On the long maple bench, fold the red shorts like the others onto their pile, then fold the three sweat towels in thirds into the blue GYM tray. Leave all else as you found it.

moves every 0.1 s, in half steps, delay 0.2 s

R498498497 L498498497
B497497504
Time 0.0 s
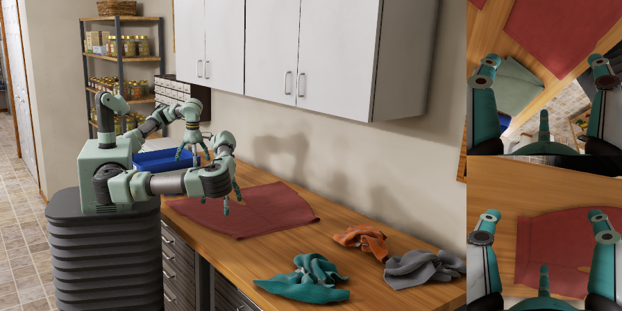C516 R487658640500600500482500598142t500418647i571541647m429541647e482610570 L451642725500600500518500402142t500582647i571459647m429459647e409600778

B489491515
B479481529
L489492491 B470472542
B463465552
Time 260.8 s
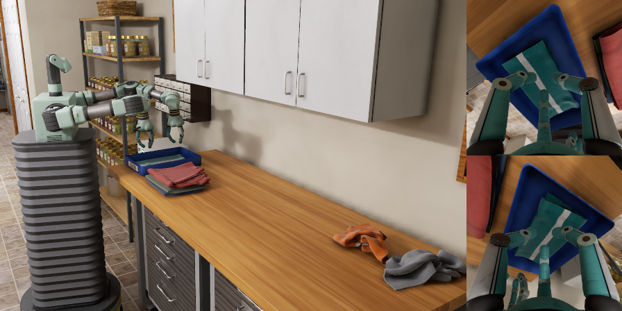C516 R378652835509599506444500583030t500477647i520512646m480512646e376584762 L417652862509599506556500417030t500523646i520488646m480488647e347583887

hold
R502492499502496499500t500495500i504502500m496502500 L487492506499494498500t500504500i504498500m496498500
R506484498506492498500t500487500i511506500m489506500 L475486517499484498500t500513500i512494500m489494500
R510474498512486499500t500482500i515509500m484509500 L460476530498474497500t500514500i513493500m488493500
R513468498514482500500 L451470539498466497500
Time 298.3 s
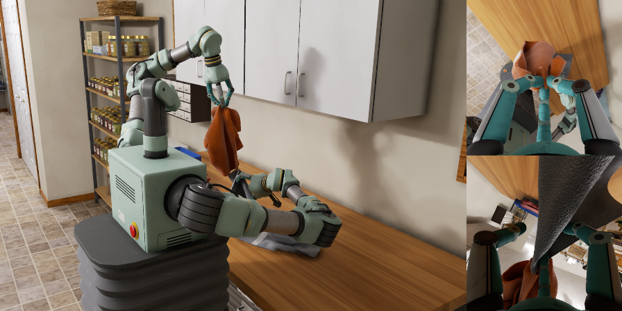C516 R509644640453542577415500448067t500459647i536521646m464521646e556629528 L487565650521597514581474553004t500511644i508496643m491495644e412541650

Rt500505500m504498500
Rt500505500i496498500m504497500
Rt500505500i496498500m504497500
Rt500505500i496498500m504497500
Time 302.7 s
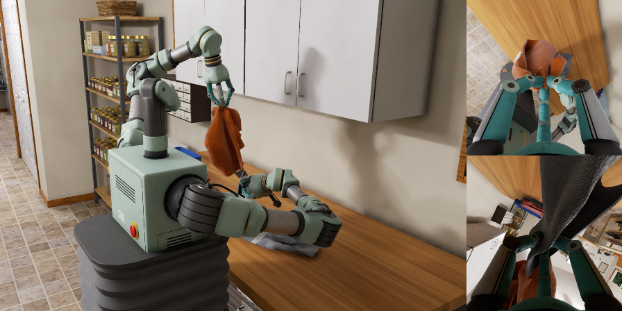C516 R509644640453542577415500448004t500490647i500508644m490506646e556629528 L487565650521597514581474553004t500511644i508496643m491495644e413541650

R499498496
R499502496
R499508496
R500512497
R502512496
R501510494
R501510494
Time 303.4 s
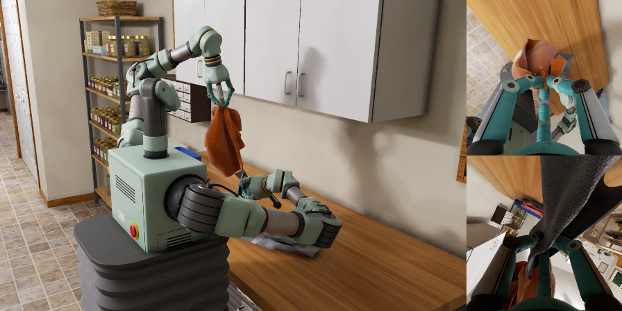C516 R509645640453542577415500448004t500490647i500508644m490506646e556630528 L487565650521597514581474553004t500511644i508496643m491495644e413541650

R499512496
R500512497
R502514496
R501514494 Li481510486
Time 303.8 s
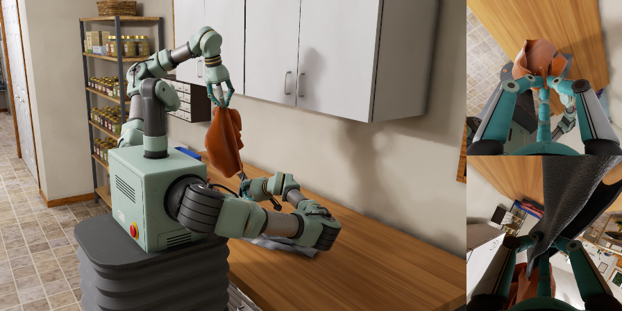C516 R509647640453542577415500448004t500490647i500508644m490506646e556631527 L487565650521597514581474553004t500511644i508496643m491495644e413541650

R501516494
R501516494 Lt500483490
R504518495
R499496496500500500500 L499496496
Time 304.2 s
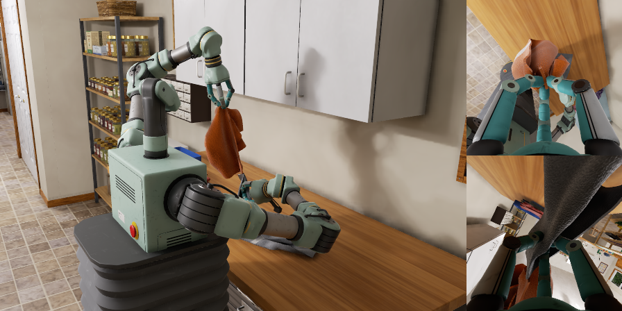C516 R509649640453542577415501448004t500491647i500508644m490506646e555633527 L487566650521597514581474553004t500511644i508496643m491495644e413541651

hold
Lt500483490m522513484
hold
hold
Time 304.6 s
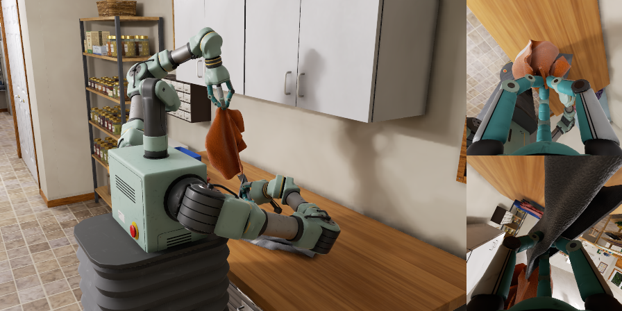C516 R509649640452541578415501447004t500491647i500508644m490506646e555633527 L487566650521597515581474553004t500511644i508496643m491495645e413542651

Li480511486
hold
hold
Lt500482490
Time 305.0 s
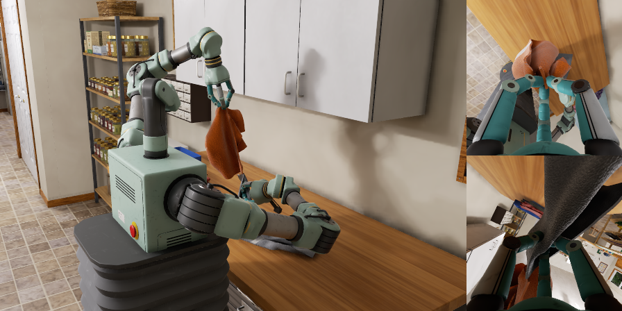C516 R509649640452541578415501447004t500491647i500508644m490506646e555633527 L487566650521597515581474553004t500511645i508496643m491495645e413542651

hold
Lm522513483
hold
Li479511485m523513483
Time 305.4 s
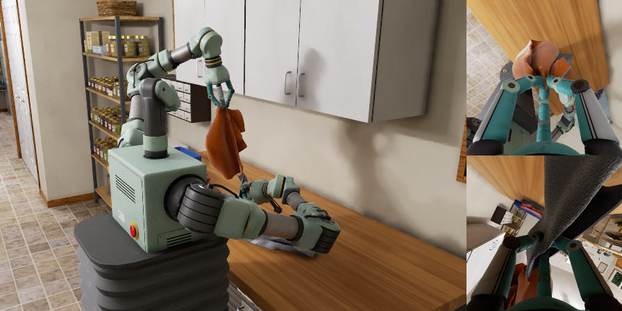C516 R509649640452541578415501447004t500491647i500508644m490506646e555633527 L487566650521597515581474553004t500511645i508496644m491495645e413542651

Lt500482489
hold
hold
hold
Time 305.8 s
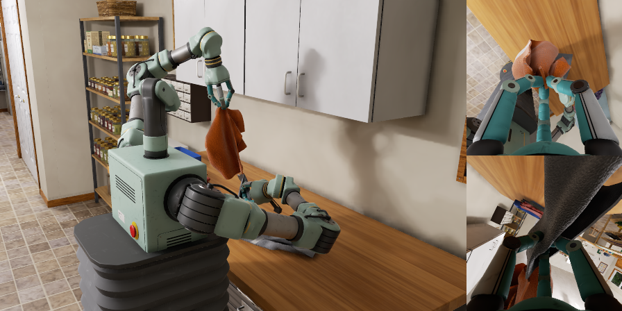C516 R509649640452541578415501447004t500491647i500508644m490506646e555633527 L487566650521597515581474553003t500510645i508496644m491495645e413542651

hold
hold
hold
hold
hold
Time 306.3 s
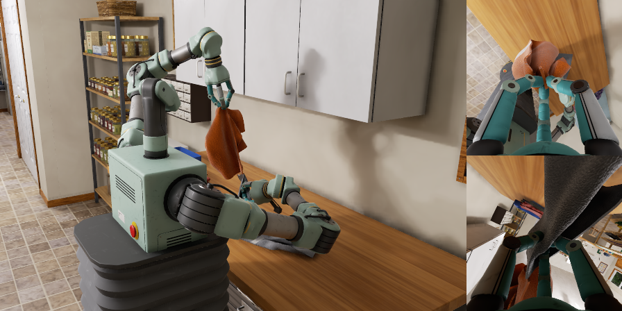C516 R509649640452541578415501447004t500491647i500508644m490506646e555633527 L487566650521597515581474553003t500510645i508496644m491495645e413542651

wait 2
R502504496498502501500
R502510496
R504514495
R503516493
R503516493497500500500
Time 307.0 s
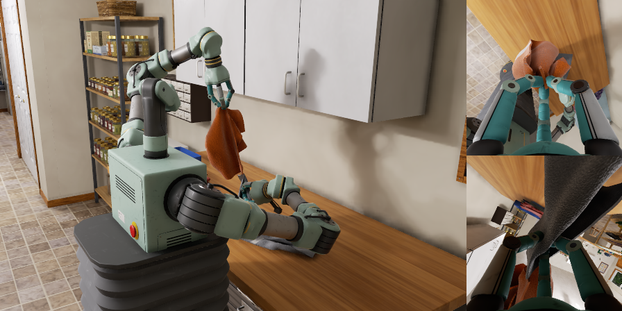C516 R510650640453541578415500448004t500491647i500508644m490506646e555633527 L487566650521597515581474553003t500510645i508496644m491495645e413542651

R503516493
R504518495
R504520495 Lm523514482
R503520493
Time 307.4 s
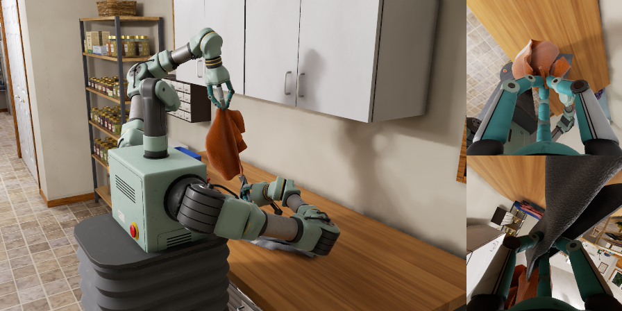C516 R510652640453542578415500448004t500491647i500508644m490506646e555634526 L487566650521597514581474553004t500510645i508496644m491494645e413542651

R503520493 Li480512485
R503516493 Lt500480488m517514485
R504516495
R504516495 Li482510487
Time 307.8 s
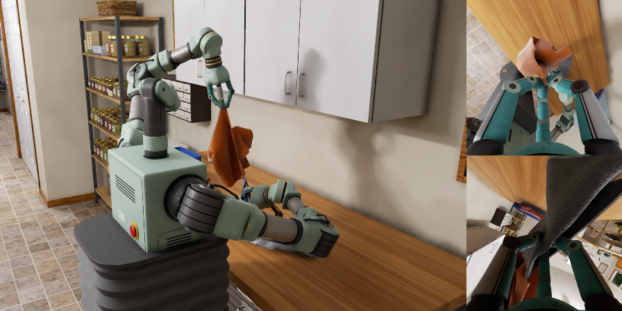C516 R511655640453542577415500448004t500491647i500508644m490506646e554636526 L487566650521597514581474553000t500512646i505497642m497495643e413542651

R504518495
R503518493 Lt500479487
R503520493 Li481510486m519513484
R503522493
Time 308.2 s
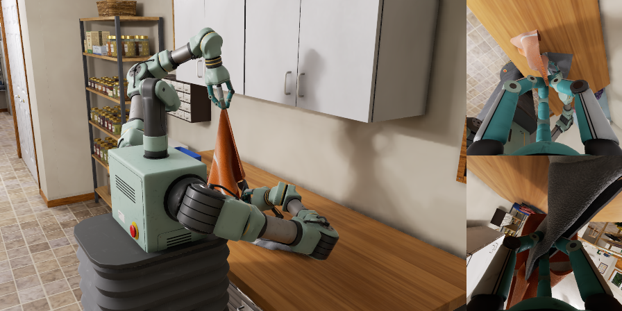C516 R511656640453542578415500448004t500491647i500508644m490506646e554637525 L487566650521597514581475553000t500512646i505498643m496496644e413542651

R504522495
R504522492
R504524492
R504526492
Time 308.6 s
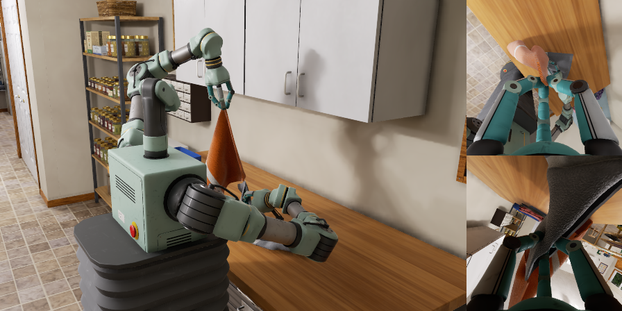C516 R511658640453541578415501448004t500491647i499508644m489506646e554639525 L487567650521597514581475553000t500511646i505498643m495496644e413542651

R505526494
R504526492i484482484 Lm520512484
R504526492
R504522492
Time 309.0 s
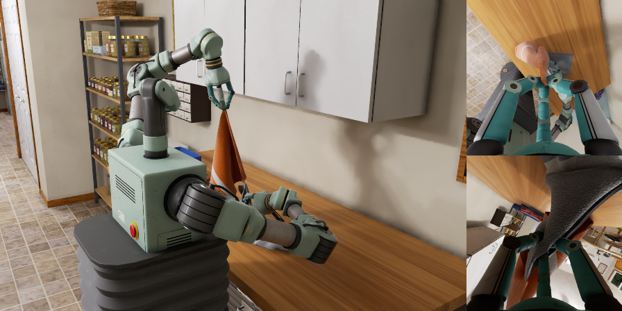C516 R512660640452541578415501447004t500491647i498508643m488505646e553640524 L487567650521597514581475553000t500511646i505498643m495497644e413542651

hold
hold
hold
hold
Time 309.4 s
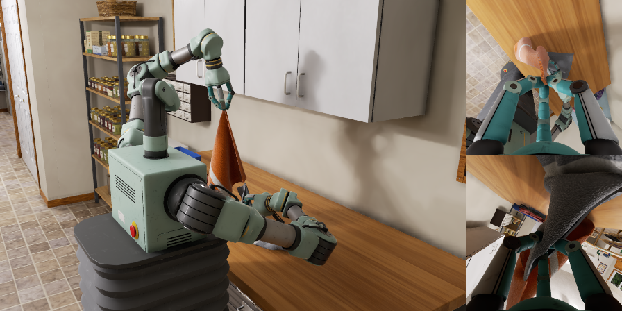C516 R512661640452541578415501447004t500491647i496507642m488505647e553641524 L487567650521597514581475553000t500511646i505498643m495496644e413542651

hold
hold
hold
hold
